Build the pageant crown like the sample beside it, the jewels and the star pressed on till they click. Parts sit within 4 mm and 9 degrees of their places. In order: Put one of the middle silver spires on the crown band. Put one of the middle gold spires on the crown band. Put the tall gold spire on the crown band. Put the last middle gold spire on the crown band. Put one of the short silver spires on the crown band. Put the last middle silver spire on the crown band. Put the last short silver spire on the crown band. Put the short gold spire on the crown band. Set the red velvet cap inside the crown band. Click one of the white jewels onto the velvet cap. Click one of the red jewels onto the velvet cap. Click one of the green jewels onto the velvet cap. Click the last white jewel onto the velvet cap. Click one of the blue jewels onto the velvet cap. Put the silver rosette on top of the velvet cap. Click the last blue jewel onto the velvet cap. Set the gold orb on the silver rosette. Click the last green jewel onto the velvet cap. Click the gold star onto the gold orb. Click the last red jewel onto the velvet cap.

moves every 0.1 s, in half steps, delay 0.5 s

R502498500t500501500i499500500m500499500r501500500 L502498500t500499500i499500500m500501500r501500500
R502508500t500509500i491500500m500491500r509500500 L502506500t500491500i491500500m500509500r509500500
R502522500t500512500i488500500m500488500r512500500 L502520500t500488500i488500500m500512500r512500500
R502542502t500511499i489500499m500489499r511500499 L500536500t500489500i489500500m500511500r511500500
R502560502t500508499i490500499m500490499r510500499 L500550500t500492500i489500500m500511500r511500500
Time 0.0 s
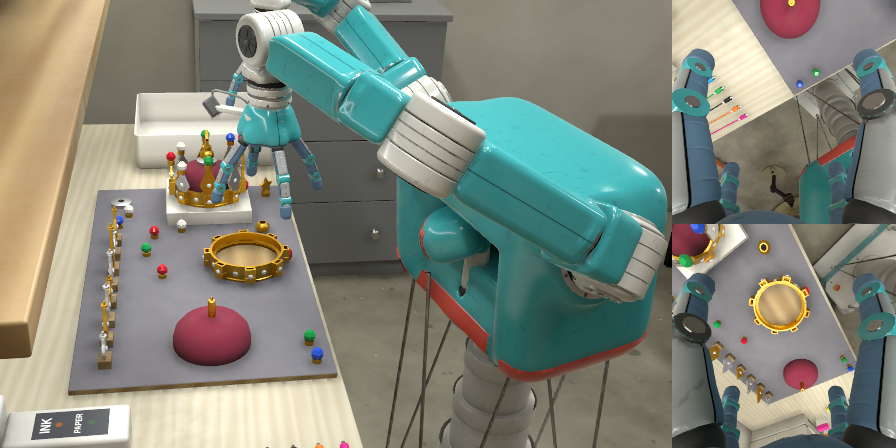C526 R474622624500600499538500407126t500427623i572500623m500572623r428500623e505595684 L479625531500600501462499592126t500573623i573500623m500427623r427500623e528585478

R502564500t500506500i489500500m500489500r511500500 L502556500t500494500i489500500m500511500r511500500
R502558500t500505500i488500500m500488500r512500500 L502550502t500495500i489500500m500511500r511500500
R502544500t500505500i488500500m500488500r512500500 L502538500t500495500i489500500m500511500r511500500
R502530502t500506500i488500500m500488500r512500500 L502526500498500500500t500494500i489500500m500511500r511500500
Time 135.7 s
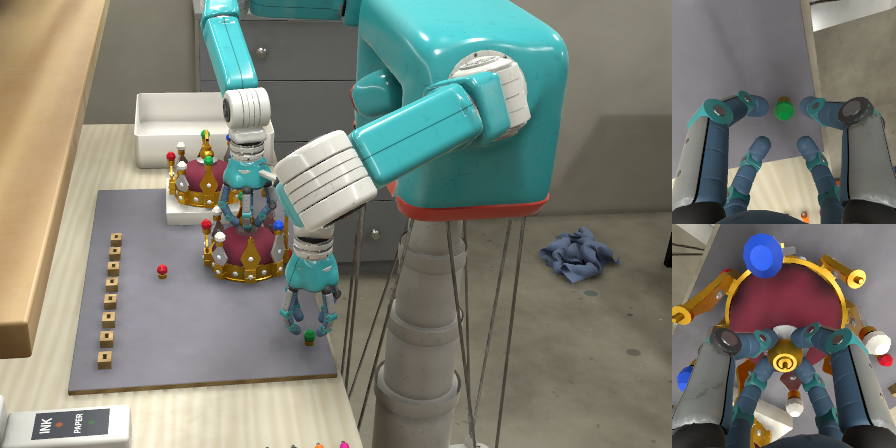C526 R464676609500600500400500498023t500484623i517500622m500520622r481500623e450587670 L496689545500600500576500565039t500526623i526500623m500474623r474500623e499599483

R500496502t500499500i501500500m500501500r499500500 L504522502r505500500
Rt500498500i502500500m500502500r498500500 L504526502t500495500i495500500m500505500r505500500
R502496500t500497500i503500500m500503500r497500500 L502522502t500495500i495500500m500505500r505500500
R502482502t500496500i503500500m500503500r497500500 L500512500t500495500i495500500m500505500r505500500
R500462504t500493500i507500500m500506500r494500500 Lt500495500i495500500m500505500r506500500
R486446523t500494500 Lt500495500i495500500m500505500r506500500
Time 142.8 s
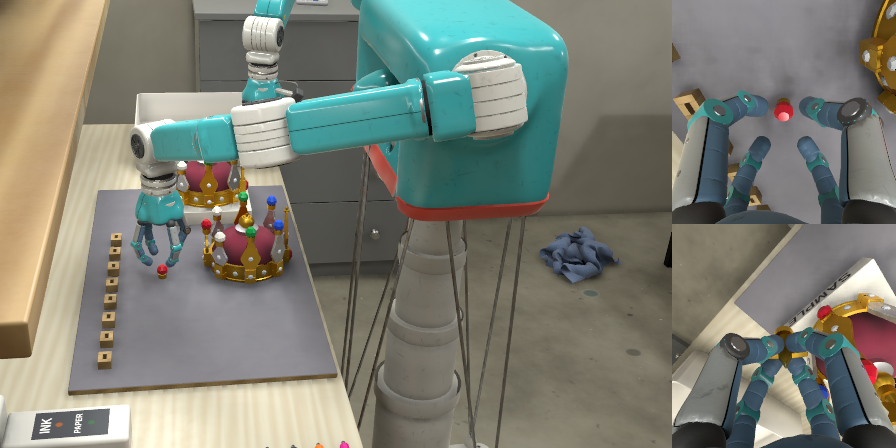C526 R466661683499600500402499480004t500491622i511500622m500508622r491500622e490571740 L429688593500600500576500565038t500526623i526500623m500474623r474500623e479610547

R488504399500472500500e419492405
R494518399500472500500
R498526400498472500500
R504532400498472500500
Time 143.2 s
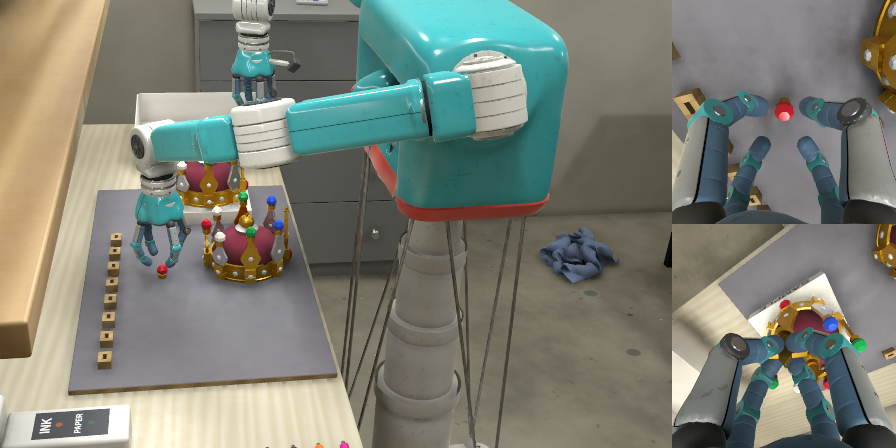C526 R462644669500600500409500459004t500491622i511500622m500508622r491500622e482565733 L429688593500600500576500565038t500526623i526500623m500474623r474500623e479610546

R510532404498474500500e456522398
R516534405498476500500
R517534409500478502500
R518534421500482502500
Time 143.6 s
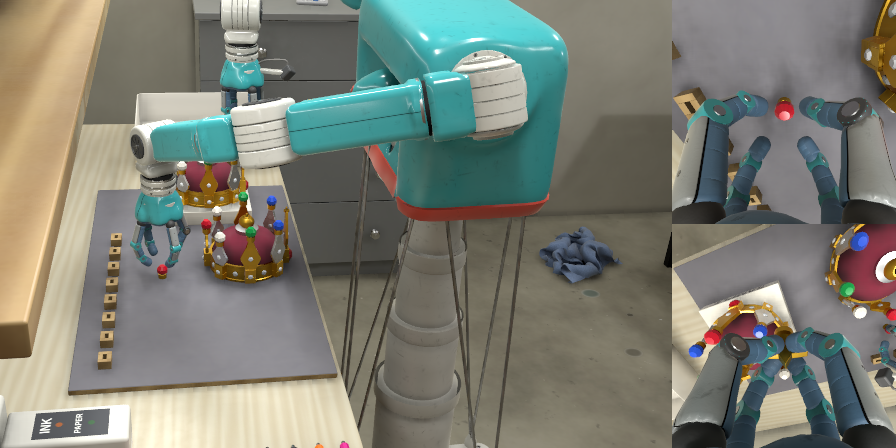C526 R459645646500600501420500440004t500491622i511500622m500508622r491500622e465564712 L429688593500600500576500565038t500526623i526500623m500474623r474500623e479610547

R517530437498486500500
R513526459
R510520479
R505510492
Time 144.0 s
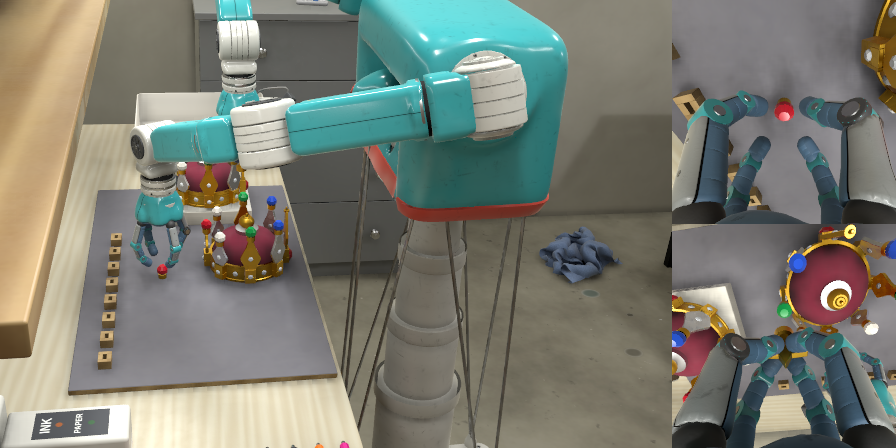C526 R460652624500600500434500425004t500491622i511500622m500508622r491500622e454569690 L429688593500600500576500565038t500526623i526500623m500474623r474500623e479610546

hold
hold
hold
R502504500
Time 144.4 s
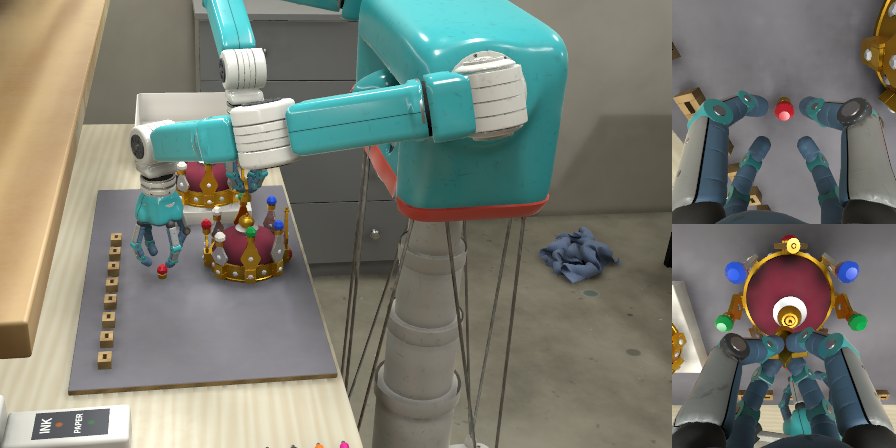C526 R463660610500600500442500419004t500491622i511500622m500508622r491500622e451576674 L429688593500600500576500565038t500526623i526500623m500474623r474500623e479610546

R502510500
R502514502t500522484m500467470r530499475
R502516502
R502516500
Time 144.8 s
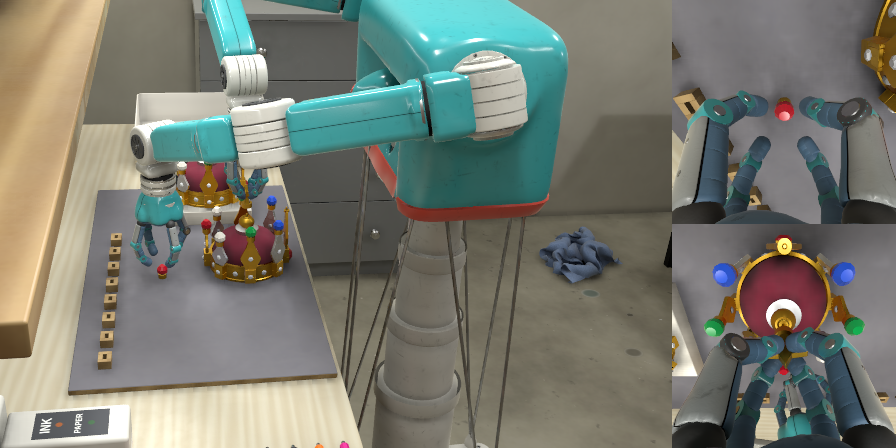C526 R463662609500600500442500419004t500491622i511500622m500508622r491500622e451577673 L429688593500600500576500565038t500526623i526500623m500474623r474500623e479610546

R502514500
R502512500
R502512500
hold
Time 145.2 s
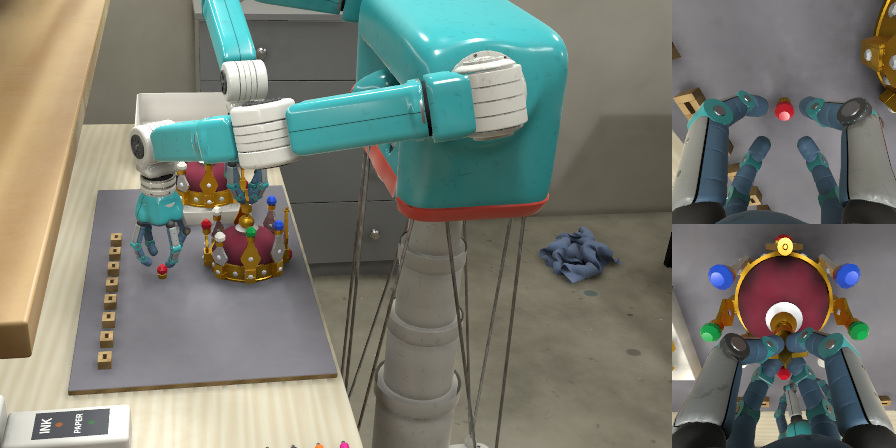C526 R463664609500600500442500419004t500491622i511500622m500508622r491500622e451579673 L429688593500600500576500565038t500526623i526500623m500474623r474500623e479610546

Rt500523483m500468471r531500474
hold
hold
R502504502t500512493i482500489m500481488r517500489 L500512500t500495500i495500500m500505500r505500500
